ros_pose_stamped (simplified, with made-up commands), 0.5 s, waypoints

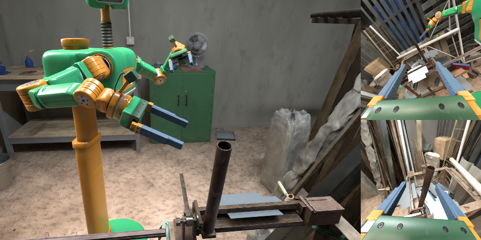R 409 -414 328, 92 7 -39, 0 -99 -17, 80. L 340 108 408, 21 -94 -28, -92 -9 -38, 80. Camera 474 -912 554, -12 92 -36, 99 14 2
right_pose: {position: {x: 0.4088, y: -0.4142, z: 0.3280}, orientation: {x: -0.833, y: 0.045, z: -0.546, w: 0.072}}
right_gripper: {position: 0.0800}
left_pose: {position: {x: 0.3396, y: 0.1078, z: 0.4075}, orientation: {x: 0.511, y: -0.616, z: 0.533, w: 0.275}}
left_gripper: {position: 0.0800}

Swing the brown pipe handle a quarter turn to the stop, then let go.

right_pose: {position: {x: 0.5237, y: -0.4323, z: 0.2612}, orientation: {x: -0.824, y: 0.042, z: -0.556, w: 0.103}}
left_pose: {position: {x: 0.3404, y: 0.1077, z: 0.4074}, orientation: {x: 0.510, y: -0.617, z: 0.532, w: 0.275}}
